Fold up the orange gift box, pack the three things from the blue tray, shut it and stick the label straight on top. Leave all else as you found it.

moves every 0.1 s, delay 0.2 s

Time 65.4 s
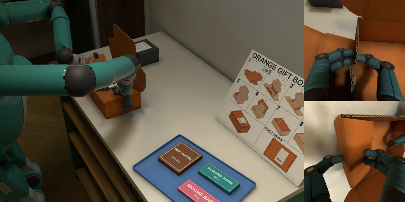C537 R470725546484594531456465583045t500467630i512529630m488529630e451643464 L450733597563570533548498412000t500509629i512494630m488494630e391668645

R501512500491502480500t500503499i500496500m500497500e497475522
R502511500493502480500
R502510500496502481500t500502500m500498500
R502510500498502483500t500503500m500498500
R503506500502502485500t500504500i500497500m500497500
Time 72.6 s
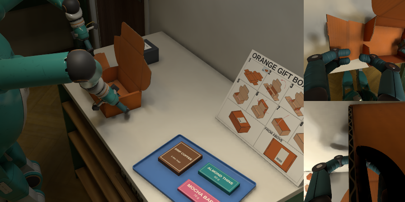C537 R476733545553579531451499587005t500490626i512512628m488511630e450639470 L429708614524595480544471415018t500519630i512484630m488483631e350645668

L482533531482501492500
Rt500515491i500488494m500481489 L488537521485501492500
L496543508488501493500e494518502
L503544495491501495500
L510526481495501497500
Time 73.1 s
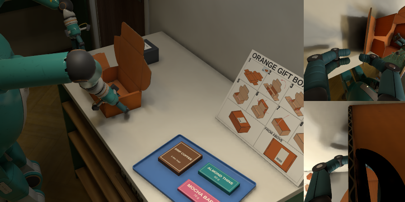C537 R476733545554579531451499587004t500489627i512511628m488510630e451639470 L419722629533580450537440429018t500519630i512484630m488483631e332650670

L516503472497501498500
L516481473498500498500
L512468478
L512465479499500499500
L513471478498500499500
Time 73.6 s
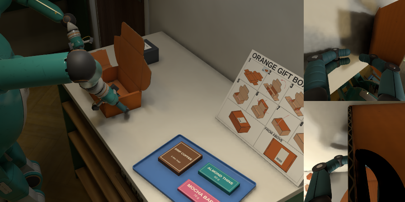C537 R476733545554579531451499587004t500489627i512511628m488510631e451639470 L426726618537573443533432434018t500518630i512484630m488483631e338654670

L509484485
L504495495
hold
hold
L509497486498501499500t500503500i500496501m500496500
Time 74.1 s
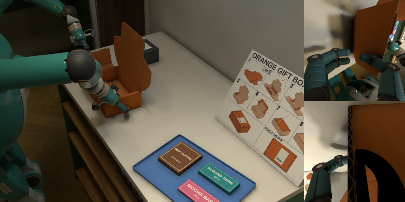C537 R476733545554578531451499587004t500489627i512511628m488510631e451639470 L430716611538572442532431435018t500518630i512484630m488483631e341652670

Rt500515492i500488493m500481487 L517495471497501499500t500513500i500488500m500488500e522505497
L520498465498500499500t500519499i500485500m500486499
L519502466500500500500t500519500m500489500
L517507469504500502500t500514499m500494500
L516508473508499504500t500508500
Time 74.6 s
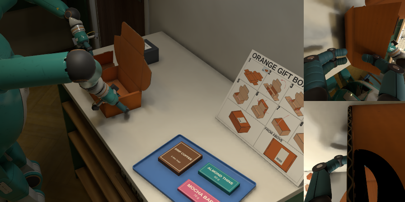C537 R476733545554578531451499587004t500489627i512511628m488510631e450639470 L436715599538570439531429437043t500532629i512472631m488472631e352655668

L511512479512499507500t500504501
L506515486514499508500t500501503
L503511493510499505500t500498503
Lt500496502
Lt500495501
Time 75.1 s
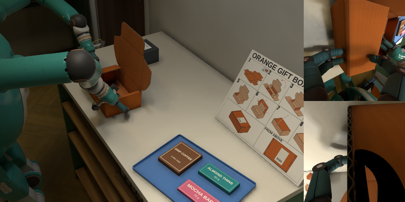C537 R476733545554578531451499587004t500489627i512511628m488510631e450639470 L442720588531583454538444426057t500541630i512468630m488467631e369654662

Lt500494501
Lt500494501
Lt500494500
Lt500494500i500501500m500502500
hold
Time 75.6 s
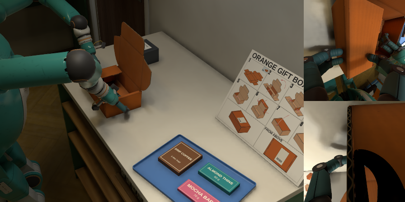C537 R476733545554578531451499587004t500489627i512511628m488510631e450639470 L442721588531584455539446425053t500537632i512467630m488467631e370653661

Lt500495500
hold
Lm500503500
Li500502501
L501503501501501501500t500497499i500504499m500505499
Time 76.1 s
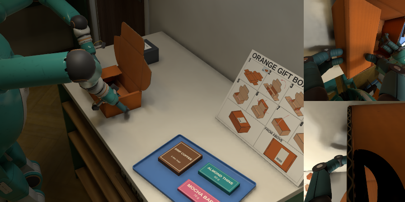C537 R476733545554578531451499587004t500489627i512511628m488510631e450639470 L442721588531584455539446425048t500532632i512467630m488467631e370653661

Rt500515493i500488492m500480486 L505507504506501503500t500498498m500504499
L507511505510501506500
L505513503514501508500t500498498i500502500
L503514502517500507500t500496498i500503500m500504500
L504513502520498503500i500503500e528490481
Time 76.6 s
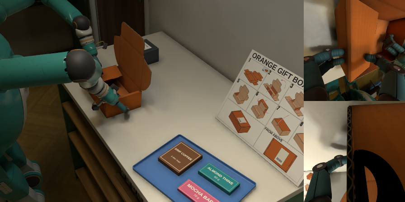C537 R476733545554578531451499587004t500489628i512511628m488510631e450639470 L443724590525590464541457420043t500531630i512471630m488471630e377653657

L505512503521497498500i500503500
L506512503521497496500i500503500m500502500
L507511504520497495500t500498500m500502500
L507510504517497494500t500497500m500502500
L507508504514498492500t500497500i500503500m500503500
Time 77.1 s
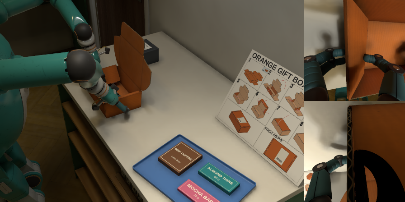C537 R476733545554578531451499587004t500489628i512511628m488510631e451639470 L445730592524597501545489411037t500528628i512474630m488474630e390650647

L506506504510499490500t500496499i500504499m500503499
L506503505507500489500t500496499i500504499m500504499
L506501505506500489500t500496499i500504499m500504499
L506501504506500488500t500495499i500504499m500504499
L506501504506500488500i500505499m500504499e503504497
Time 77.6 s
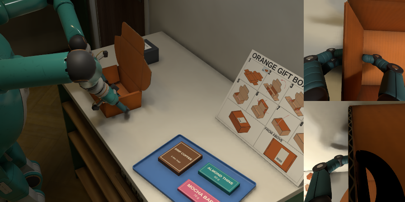C537 R476733545554578531451499587004t500489628i512511628m488510631e451639470 L449733595541589522547500412031t500525628i512477629m488477629e394652643

L505501504505500490500t500494499i500505499m500505500
L503500503503500494500t500494498i500505499m500505500
L501501502t500493497i500505498m500506499
L501501502t500492497i500506498m500506499
L500501502t500492497i500506498m500507499
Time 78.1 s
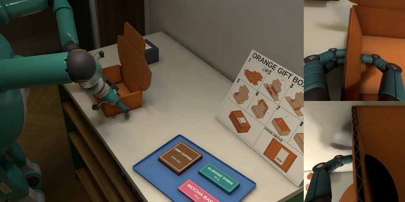C537 R476733545554578531451499587004t500489628i512511628m488510631e451639470 L451733597555579529547500412025t500522629i512480629m488480629e395654642

Lt500491497i500507498
L500500502t500490496i500507498m500507499
Rt500514493i500487491m500480484 L500500502t500489495i500507498m500508498
Lt500488494i500508497m500508498
L500501502i500508497m500508498
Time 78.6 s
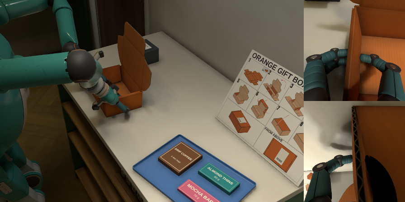C537 R476733545554578531452499587004t500489628i512511628m488510631e451639470 L451733598554579529547500412019t500520629i512484629m488483629e394654643

Lt500487493i500508497m500509498
L500501502t500487492i500508496m500509497
L499500502t500486492i500509496m500509497
L499500502t500486491i500509496m500510497
Lt500485491i500510496
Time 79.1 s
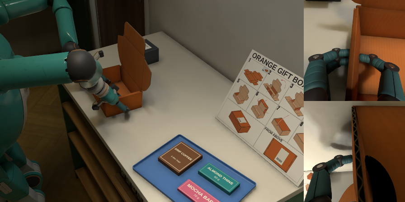C537 R476733545554578531452499587004t500489628i512511628m488510631e451639470 L451733598554579529547500412014t500517630i512486629m488486629e394654643

L500502502t500485490m500511496
Lt500484489i500510495
hold
hold
hold
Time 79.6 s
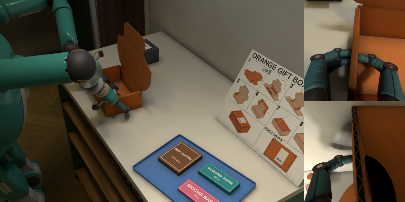C537 R476733545554578531451499587004t500489628i512511628m488510631e451639470 L451733599554579529547500412009t500515630i512489629m488488629e394654643

L500504500
L500507500t500483487i500512494m500512495
L500510500t500482487i500513494m500513495
L500513500m500514495
Lt500485489i500514494m500514494
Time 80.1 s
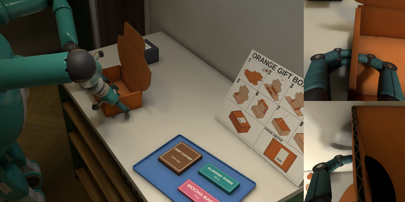C537 R476733545554578531451499587004t500489628i512511628m488510631e451639471 L451733599554579530548501412005t500511628i512489628m488489628e394654643

Rt500514494i500486491 L500513500i500514493m500515493
Lt500485488
Lt500484488i500515493
Rt500511496i500489494m500484489 Lt500488491i500511495m500512495
Rt500504499i500496498m500494497 L500516500t500496498i500504499m500505499
Rt500499500i500501500m500501500 L500519499498502498500t500501500i500499500m500499500
Rt500498500i500502500m500502500 L500521500t500502500i500498500m500498500
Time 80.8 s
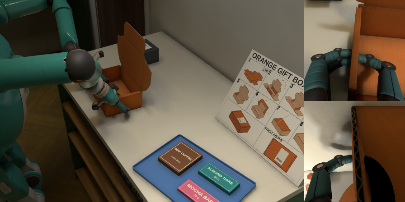C537 R476733545554578531451499587004t500489628i512511628m488510631e451639471 L451733599553579530548501412004t500510628i512489628m488489628e394654643

Rt500496500i500503500m500503500 L500521501500501498500t500504500i500498500m500498500
Rt500496500i500504500m500504500 Lt500505500i500498499m500498499
Rt500488500i500514501m500515499 Lt500513501i500489501m500489501
Rt500489501i500516501m500516499 Lt500512501i500487501m500487501
Ri500515501m500510500 L500516504m500490501
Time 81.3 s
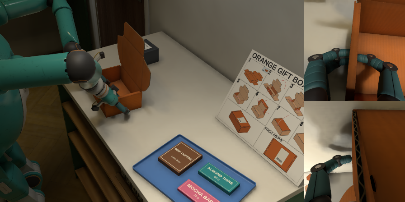C537 R475734545553579531451499587014t500484629i512516629m488514631e451640471 L450735598551582526547499411014t500515628i512484629m488483629e394654644

Ri500510501m500503500 L500510505i500497501m500498501
Rm500499500 L501504505
Ri500500501 L501503504m500502500
Ri500494500 Li500501500
Ri500492500m500498500
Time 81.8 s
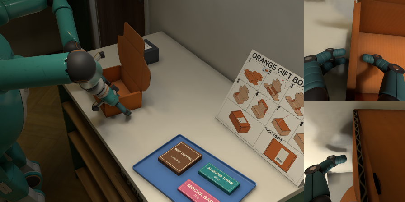C537 R476734545553579531451499587039t500474629i512534631m488526630e451639470 L451734598552581526547499412035t500526629i512474631m488474631e394654644

Ri500493500
Ri500494499m500499500
Ri500495499
R501503500
R501504500i500496499
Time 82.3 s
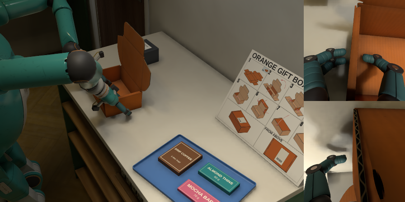C537 R476733545553579531451499587034t500474630i512526631m488525630e451639470 L451734598554580528547499412034t500526629i512475631m488475630e394654644

hold
hold
hold
L499509502
Ri500499499 L499511502
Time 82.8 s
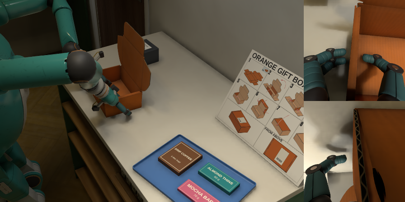C537 R476734545553579531451499587033t500474630i512524631m488525630e451640470 L451734598554580528547499412034t500526629i512475631m488475630e394654644

L499514502
R501503501 L499518502
Ri500499500 L499521503e502512497
L499524503
L499525504
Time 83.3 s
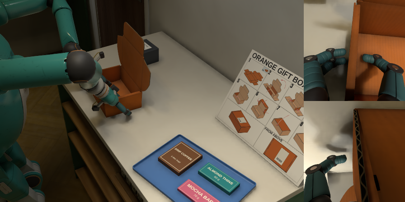C537 R476734545553579531451499587033t500474630i512524630m488525630e451640470 L451735598552581526547499412034t500526629i512475631m488475630e394654643

Ri500500499 L499522505
L499512506
L500503506
L501501505
Ri500500501
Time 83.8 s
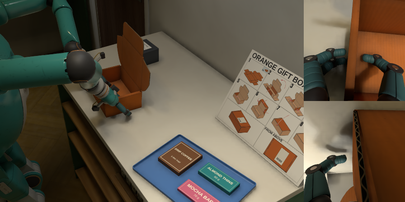C537 R476734545552579531451499587033t500474630i512525630m488525630e451640470 L450735598550582526546499411034t500526629i512475631m488475630e394654644

L500503502
hold
R500501501 L500502502
R500493502499502500500 L504490504501503499500
R500484502499504500500 L507475506500505500500
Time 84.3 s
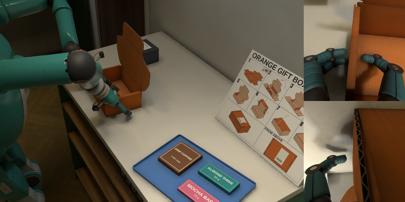C537 R476734545553579531451499587034t500474630i512526631m488525630e451639470 L451734599554580528547500412034t500526629i512475631m488475630e394654643

R500478503499505501500 L502463503496504506500
R499477501498504504500 L493459501491503513500
R499475500496502508500 L482457503484500516500e470463520
R498475498495500512500i500498499 L471459508478496515500e457470527
R499479492495500513500 L468461514473493514500
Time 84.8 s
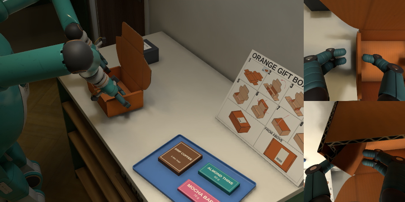C537 R476722545550583525457499590034t500474630i512525631m488525630e448629471 L448715600542590514543494410034t500526629i512475631m488475630e384638650

R501483485495500513500i500500499 L471463521471490515500
R503487479495500513500i500501500e492486486 L483468528470487517500
R504490476495500514500e494492484 L496472533469484519500
R505493474495500513500e496498482 L504474537468482520500
R505495471495500513500 L506475539468482521500
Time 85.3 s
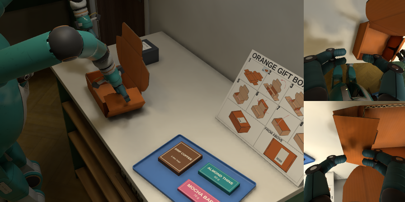C537 R476712537528594517457497590034t500474630i512525630m488525630e444618465 L436694611518593469565465433034t500526629i512475631m488475630e360633663

R504494471495500513500 L506475539468482521500
R504495470494499513500 L506476538468482521500
R505495470494499513500 L506476537468482521500
R505495473495500512500 L506478535470483520500
R502497483497500507500 L504487522481489513500
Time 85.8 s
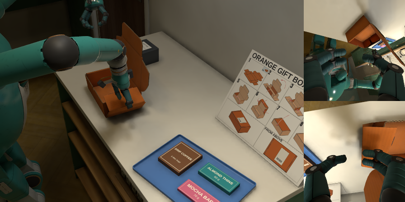C537 R477709520504600508457495590034t500474630i512525630m488525630e443621455 L439679631506563423593469482034t500526629i512475631m488475630e362641663

R500500494498500502500 L502496507
L500500500
hold
L500502500500500500500
hold
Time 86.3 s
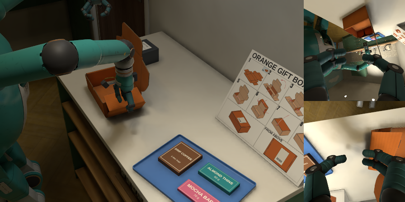C537 R477708516498600505458495591034t500474630i512525630m488525630e443622454 L440675637507550414597478495034t500526629i512475631m488475630e365644663

hold
R500500500
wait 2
Rt500497502i500503503m500504503
Rt500479509i500521510m500521510
Rt500452509i500550510m500550510
Rt500438498i500566497m500566497
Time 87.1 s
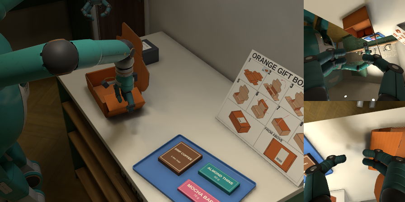C537 R478708516498600505458495591045t500468633i512531635m488531635e443622454 L440675637507550414597477495034t500526629i512475631m488475630e365644663

Rt500445486i500556487m500556487
Ri500531486m500531486
hold
hold
hold
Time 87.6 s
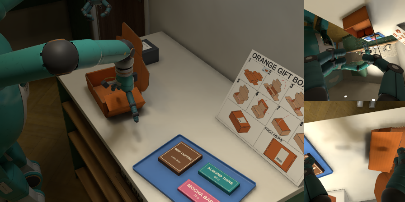C537 R478708516498600505458495591126t500399626i512600630m488601630e443622454 L440675637507550414597477495034t500526629i512475631m488475630e365644663

Lt500502502i500499502m500499502
Lt500511510i500488511m500488511
Lt500527517i500471517m500470517
Lt500539514i500463513m500463513
Lt500534506i500469505m500469505
Lt500522500
Lt500511498i500489499m500489499
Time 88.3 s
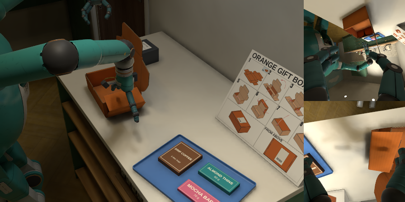C537 R478708516498600505458495591126t500398626i512600630m488601630e443622454 L440675637507550414597477495101t500559647i512442648m488441648e365644663

hold
hold
B500499501
B500495504
B501490509
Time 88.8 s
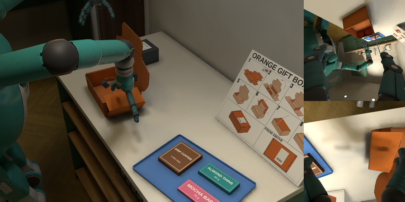C537 R478708516498600505458495591126t500398626i512600630m488601630e443622454 L440675637507550414597477495126t500575645i512426647m488426647e365644663

B502485514
B503480519
R501500499 B504476523
B504473526
B504469528
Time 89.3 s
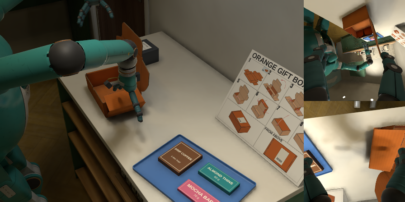C537 R481708516498600504453495588126t500398626i512600630m488601630e451622452 L438675634512550414597477500126t500575645i512426647m488426647e361644656

B505466531
B506465533
B506464534
B505464534
B505464534
